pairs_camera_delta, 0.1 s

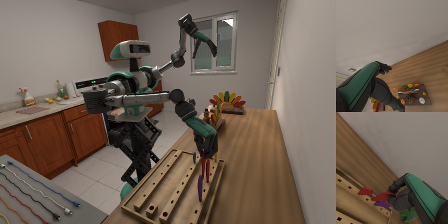R 129 148 548, -2 99 15, 88 9 -47, 0, tips 15 38 124, 24 53 125, 7 54 125, -10 41 59, -21 40 54. L 210 -328 913, 8 94 33, -97 -1 25, 96, tips 15 12 123, 21 -106 124, 4 -106 125, -13 -107 122, -28 -104 102. Base. Camera 1402, -8 -94 -33

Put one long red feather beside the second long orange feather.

R: position x=-3 y=-54 z=-9 rotation rx=+1.3 ry=+0.2 rz=-0.9 grip=-1 thumb thumb_x=+3 thumb_y=+23 thumb_z=-10 index index_x=-3 index_y=-12 index_z=-6 middle middle_x=-2 middle_y=-11 middle_z=-6 ring ring_x=+0 ring_y=+1 ring_z=-2 little little_x=+0 little_y=+0 little_z=-1 | L: position x=+0 y=+0 z=+0 | base forward=+0 left=+0 turn_left=+0.0
